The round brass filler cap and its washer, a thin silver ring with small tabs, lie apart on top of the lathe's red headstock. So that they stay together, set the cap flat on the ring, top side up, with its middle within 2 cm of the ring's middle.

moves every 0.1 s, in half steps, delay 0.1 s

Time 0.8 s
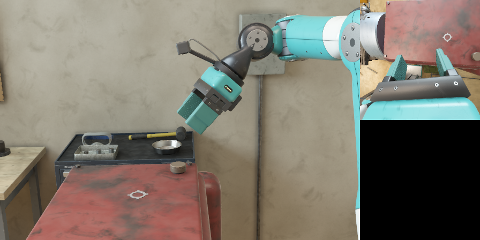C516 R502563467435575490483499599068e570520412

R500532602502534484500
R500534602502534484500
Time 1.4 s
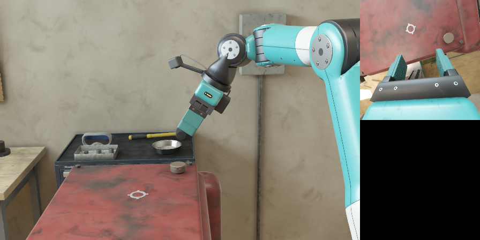C516 R503576502450586512524500597068e563527432

R495552592497534490500
R492556584499532492500
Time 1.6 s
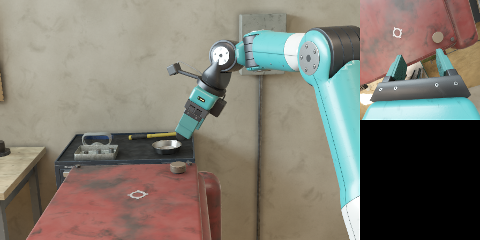C516 R502582513456588516536501593068e560530439

R490554567499528494500
R488548547500524496500
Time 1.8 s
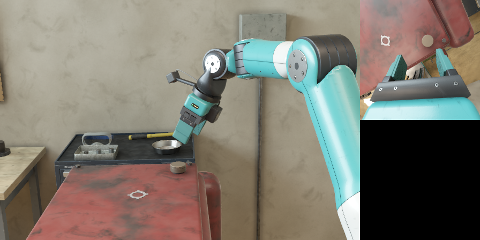C516 R502587519459589519544501590068e558532441

R489538531500518498500
R491526515502512500500
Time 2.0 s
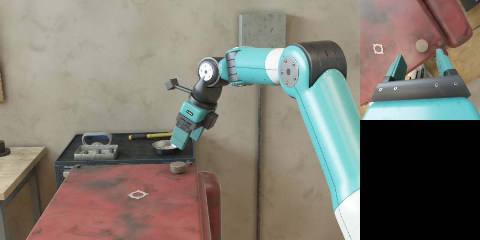C516 R500592523462590522551500586068e556535445

R493516507502506500500
hold
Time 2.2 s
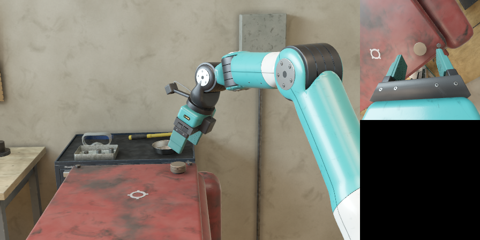C516 R499594525463590524554500584068e554536446

hold
hold
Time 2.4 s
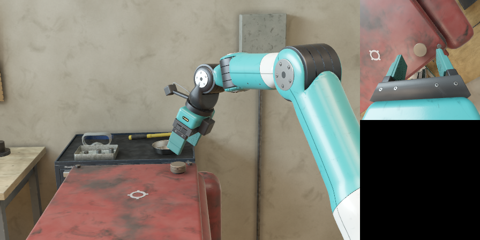C516 R499595525463590524554500584068e554536446

hold
R496510502
R492522503
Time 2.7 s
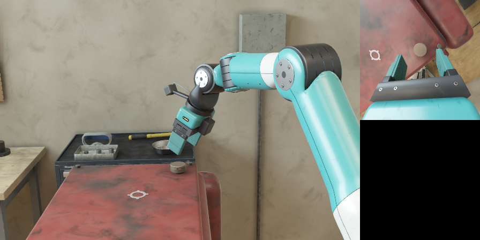C516 R499595525463590524554500584068e554536446

R485538509
R483544510
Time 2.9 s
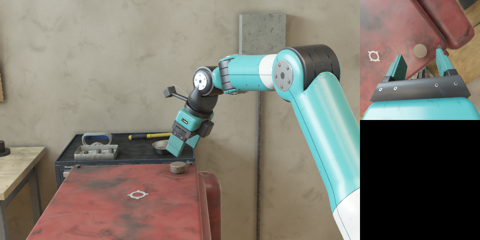C516 R498597525463590524554500584068e553537447

R483542510
R485536509
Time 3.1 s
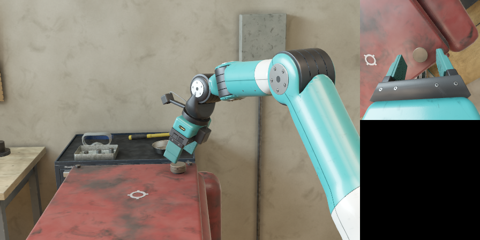C516 R496602527463590524554500584068e552539449

R489524505
R494514503
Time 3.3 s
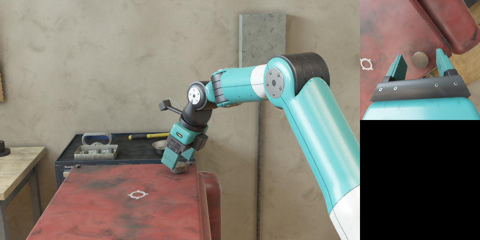C516 R495606528463590524554500584068e550541451

R498506502
hold
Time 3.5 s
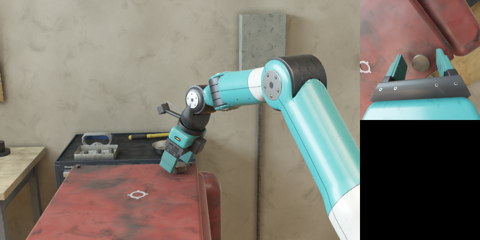C516 R494608528463590524554500584068e550542451

hold
hold
